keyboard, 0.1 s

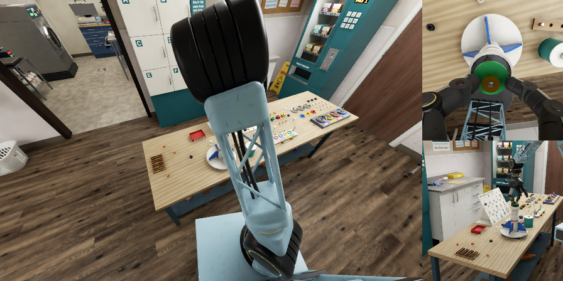R 78 588 626, 0 100 0, 98 0 22, 35, tips 0 -30 176, 30 125 157, 0 28 178, -30 125 157. Base. Camera 877, 0 74 68, 100 0 0

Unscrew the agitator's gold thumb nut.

> e10 x1
